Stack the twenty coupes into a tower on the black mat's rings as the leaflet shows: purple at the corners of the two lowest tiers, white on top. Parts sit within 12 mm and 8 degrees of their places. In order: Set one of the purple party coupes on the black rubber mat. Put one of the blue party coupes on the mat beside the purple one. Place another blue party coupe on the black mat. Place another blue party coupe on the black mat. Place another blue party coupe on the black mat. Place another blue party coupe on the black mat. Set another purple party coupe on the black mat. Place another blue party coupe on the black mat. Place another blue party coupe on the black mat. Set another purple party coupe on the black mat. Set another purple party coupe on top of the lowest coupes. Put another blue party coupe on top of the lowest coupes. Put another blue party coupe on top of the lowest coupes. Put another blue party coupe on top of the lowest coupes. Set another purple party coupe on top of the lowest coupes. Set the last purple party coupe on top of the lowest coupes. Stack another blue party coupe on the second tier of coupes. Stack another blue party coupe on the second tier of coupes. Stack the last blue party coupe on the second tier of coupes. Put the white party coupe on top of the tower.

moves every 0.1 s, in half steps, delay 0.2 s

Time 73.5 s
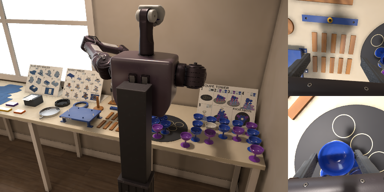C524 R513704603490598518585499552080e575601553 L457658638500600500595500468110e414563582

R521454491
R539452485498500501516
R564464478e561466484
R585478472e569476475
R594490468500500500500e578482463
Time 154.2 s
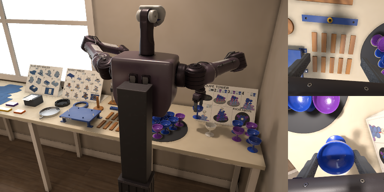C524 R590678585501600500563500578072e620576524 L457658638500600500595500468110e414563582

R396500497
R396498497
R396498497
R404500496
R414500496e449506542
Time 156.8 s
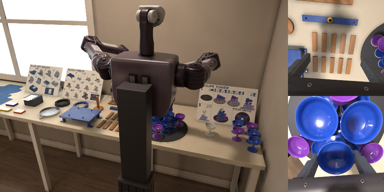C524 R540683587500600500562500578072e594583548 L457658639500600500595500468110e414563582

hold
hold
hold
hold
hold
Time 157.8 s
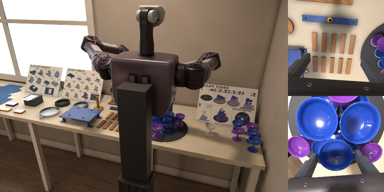C524 R541679587500600500562500578080e597580546 L457658638500600500595500468110e414563582

R592494475500506500500
R599508471500508500500
R599516471500508500500
R598518473500508500500e547498446
R596518471499510498500
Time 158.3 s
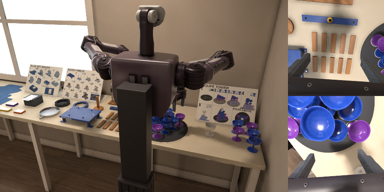C524 R561675582500600500566500575096e611578535 L457658638500600500595500468110e414563582

R596518474499510498500
R598518473500510500500
R598516473500510500500
R598518473500510500500
R598518473500510500500
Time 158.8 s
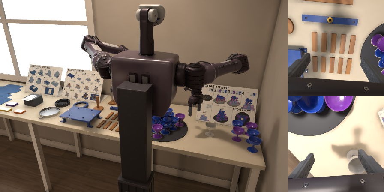C524 R591681574500600500573500568096e625579515 L457658638500600500595500468110e414563582

R595518472500508500500
R595518472502508499500
R596516474502510499500
R596516474500510500500
R596518474500510500500e503502488
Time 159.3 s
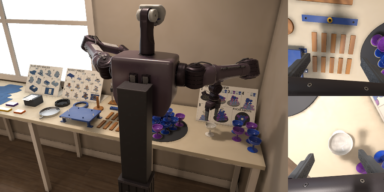C524 R615686568500600500578500562096e629580504 L457658638500600500595500468110e414563582

R595518472500510500500
R594514475502510499500
R589514474500508497500
R580514476e499520508
R559510482500502500500
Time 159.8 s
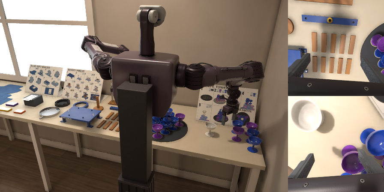C524 R643691561499600500584500554096e631582498 L457658638500600500595500468110e414563582

R539506488
R516502495
hold
hold
hold
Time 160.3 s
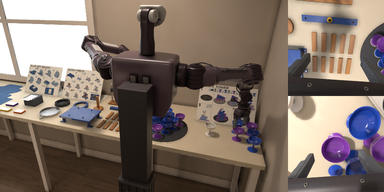C524 R658694557499600500585500552096e630585499 L457658638500600500595500468110e414563582

hold
hold
R497496500
hold
R496498498
hold
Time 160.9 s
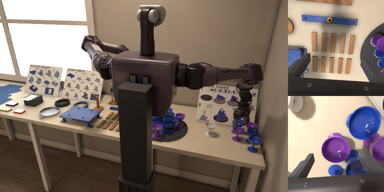C524 R657694557500600500585500552096e630585499 L457658638500600500595500468110e414563582

hold
hold
R498514497
R499530496
R500538497
R499540498500500500470
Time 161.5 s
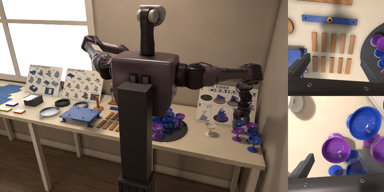C524 R657696557500600500585500552096e630586499 L457658638500600500595500468110e414563582

R498532497
R498520497
hold
hold
hold
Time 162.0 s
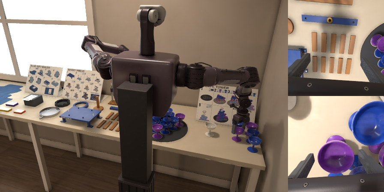C524 R657705557500600500585500552096e629590503 L457658638500600500595500468110e414563582

hold
hold
hold
R499480498502500499492
R496460498
R490440497500502500500
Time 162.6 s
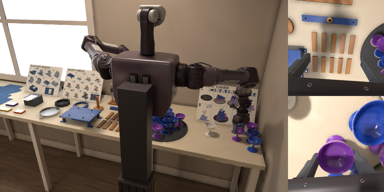C524 R657706557500600500585500552072e629590503 L457658638500600500595500468110e414563582

R482426499
R457422503498504501500
R429428507498510501500
R411444508499512498500
R402458507500514500500
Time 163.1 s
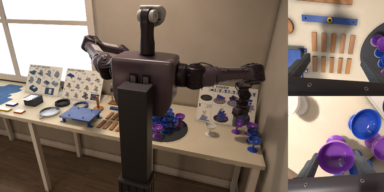C524 R651687558500600500587500550071e631582493 L457658638500600500595500468110e414563582

R398466508500516500500
R396470509498516501500e498490517
R397472511498514501500e496488528
R396474509500514500500e496490531
R396474509501516502500e494492535
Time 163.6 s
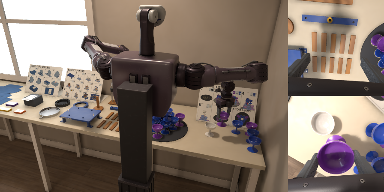C524 R623677560501600500593499537071e631579493 L457658638500600500595500468110e414563582

R398474508500516503500e491492545
R398472508498514501500e486492557
R396474509500514500500e480482566
R397472511500516500500e474464571
R397472511500516500500e469456572
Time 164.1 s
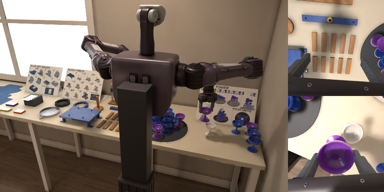C524 R597670563500600500597500524071e630577501 L457658638500600500595500468110e414563582

R396474507500516500500e461460573
R398472508501516502500e453464574
R401472509500514500500e449470572
R398472508498514501500e439466572
R398472508501516502500e433468567
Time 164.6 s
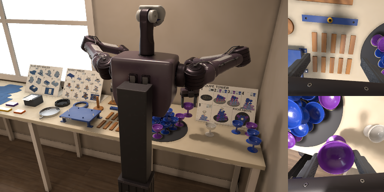C524 R569663566501600500600499509071e620567521 L457658638500600500595500468110e414563582

R399474510501516502500e432480563
R398484508500516500500e424482561
R401498509500516500500e414484559
R412526507501514502500e425508553
R430556504501512502500e438538548
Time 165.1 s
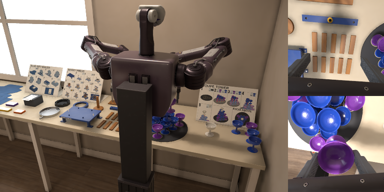C524 R540657569501600500600499495071e601559539 L457658638500600500595500468110e414563582

R460578501501508502500e455552537
R487584500
R499568498501502502500e491552515
R502544496e496540508
R504520495e498524504
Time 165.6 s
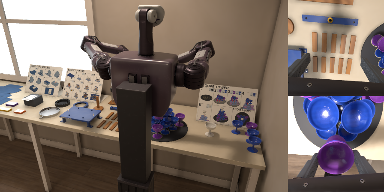C524 R523673571501600500599499485071e585568551 L456658639500600500595500468110e414563582

R502504496e498508501
hold
hold
hold
hold
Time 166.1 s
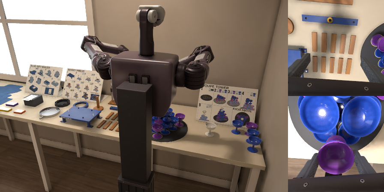C524 R523679571500600500599500485071e585573552 L457658638500600500595500468110e414563582

R503498498
R505500496
R505500496
hold
hold
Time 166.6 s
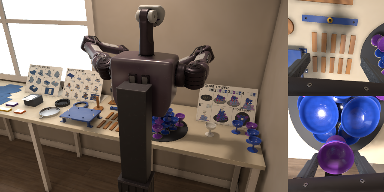C524 R524679571500600500599500485071e585573552 L457658638500600500595500468110e414563582

R504508505
R505518514
R506520511
R504516505500500500510
R502508499500500500508
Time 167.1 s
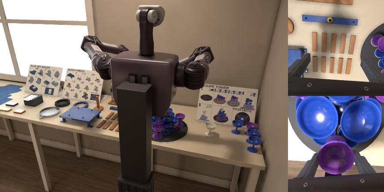C524 R525682574500600500599500485071e585575552 L457658638500600500595500468110e414563582

hold
R502498496
hold
hold
hold
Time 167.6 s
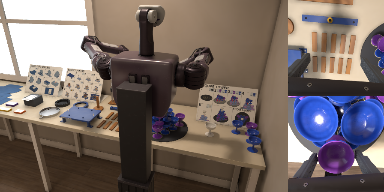C524 R525683574500600500599500485080e585576552 L457658638500600500595500468110e414563582

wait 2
R500482497
R505464496
R525454496
R549454495500502500516
R578470496503508500500
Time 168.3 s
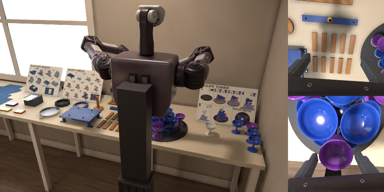C524 R525680574500600500599500485079e586574552 L457658639500600500595500468110e414563582

R599488497506512501500
R607502498507518500500e569490449
R606508497508522497500
R604510498509522495500
R604510498509522495500
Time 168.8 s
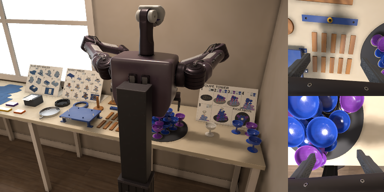C524 R550674574501600504596500473095e607568537 L457658638500600500595500468110e414563582

R604510498509522495500
R606510497509524495500e551526435
R606510497509524495500
R608510495508522497500e538526435
R606510497508522494500e532526437
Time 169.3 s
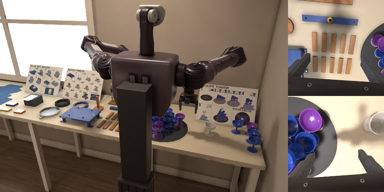C524 R576676574506599511589500455095e620571522 L457658638500600500595500468110e414563582

R606510497508524494500
R604508498508524494500
R604508498508522494500
R606510497507522492500
R606510497507522492500
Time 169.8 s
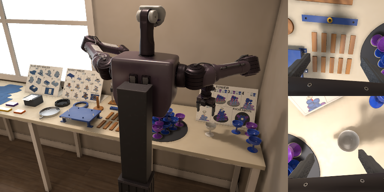C524 R606680574514598517577500436095e629576504 L457658638500600500595500468110e414563582

R605510495507522492500
R605508495507524492500
R603508496507524492500
R603508496507522492500
R605508495505522491500
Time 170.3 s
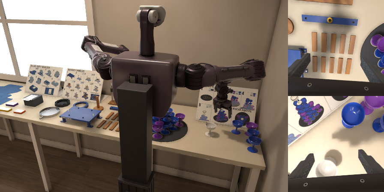C524 R636683573524595518561500421095e631580496 L457658638500600500595500468110e414563582

R605508495504522492500
R603510496504520492500
R600512496504518492500
R593518496504514495500
R582522498502508496500
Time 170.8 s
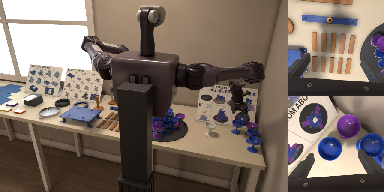C524 R666686572534593516543500410095e631583497 L457658638500600500595500468110e414563582

R552526498
R519528498
R503516498
hold
hold
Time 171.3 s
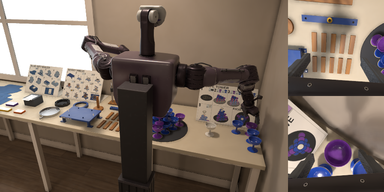C524 R685693572538591515536500407095e628589505 L457658638500600500595500468110e414563582

hold
hold
hold
R496498498
R493498498
R493496498
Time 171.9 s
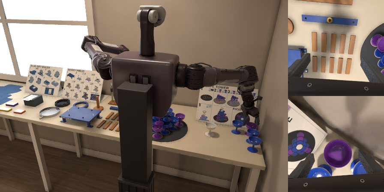C524 R685694572538591515536500407095e628589505 L457658638500600500595500468110e414563582

hold
hold
R504514499
R512530499
R512540499
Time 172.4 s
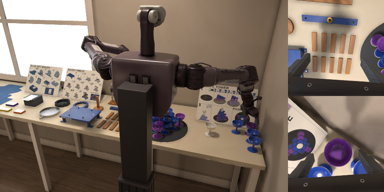C524 R685694572538591515536500407095e628589505 L457658638500600500595500468110e414563582

R509540498500500500470
R503530498
R500518497
R498508497
hold
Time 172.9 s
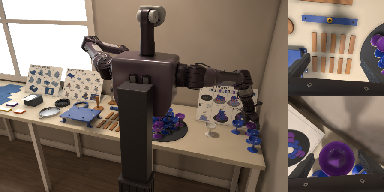C524 R688705572538591514536500407092e625597511 L457658638500600500595500468110e414563582

hold
hold
R498496497500500500492
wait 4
R498496497
hold
hold
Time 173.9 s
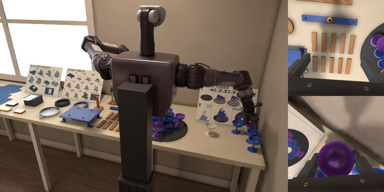C524 R688705572538591515536500407072e625598512 L457658638500600500595500468110e414563582

R498480497
R498458497
R496436498
R495422496
R487408500
R474402502
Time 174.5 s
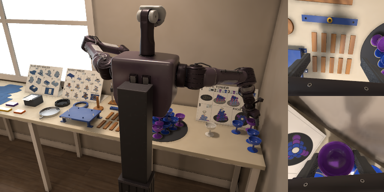C524 R687695572538591515536500407072e627592508 L457658638500600500595500468110e414563582

R452412507
R430430514
R412456520
R400480521
R396494522
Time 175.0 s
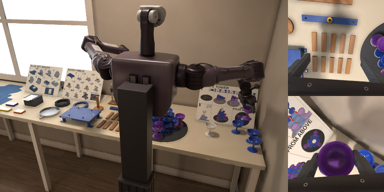C524 R675673575538591515536500407072e631581497 L457658638500600500595500468110e414563582

R396502522
R395506521e489494541
R395506521
R396504522
R396506519
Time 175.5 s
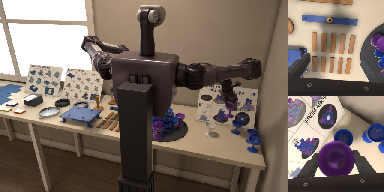C524 R647672581538591515536500407072e630580502 L457658638500600500595500468110e414563582

R397504521
R397506521
R397504521e465504570
R397504521e456494574
R397504521e447486579
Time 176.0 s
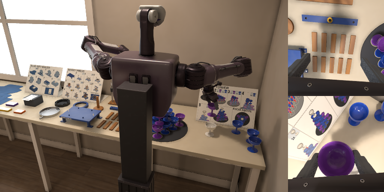C524 R615674589538591515536500407072e622581520 L457658638500600500595500468110e414563582

R397504521e439482578
R397504521e429480578
R399504520e425484570
R399504520e419488565
R401506519e414490559
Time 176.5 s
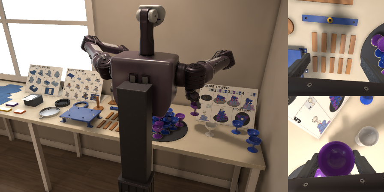C524 R586676595538591515536500407072e605576540 L457658638500600500595500468110e414563582

R406504519
R414502516e427508539
R435502510e436498529
R459502506e453496518
R481500502e476498508
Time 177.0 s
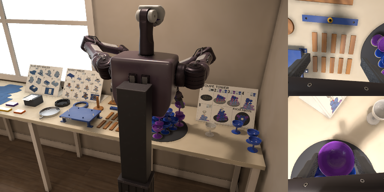C524 R561677601538591515536500407072e584575552 L457658639500600500595500468110e414563582

Re494502502
hold
hold
hold
hold
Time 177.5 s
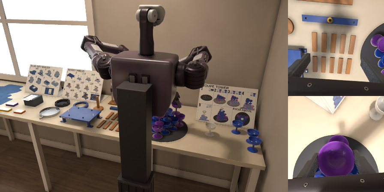C524 R559678601538591515536500407072e582574553 L457658638500600500595500468110e414563582

R502500496
hold
R503500498
R503500498
hold
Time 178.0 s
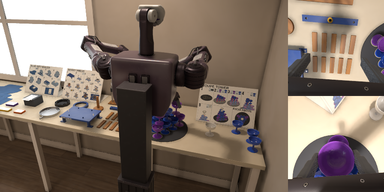C524 R559678601538591515536500407072e582574553 L457658638500600500595500468110e414563582

hold
R491510495
R484522492
R488522494
R495516496500500500510
R499510496500500500508
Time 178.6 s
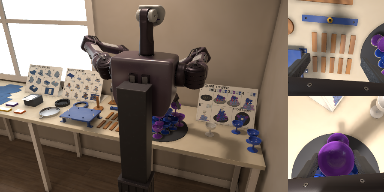C524 R557681601538591515536500407072e580576554 L457658638500600500595500468110e414563582

hold
hold
hold
hold
hold
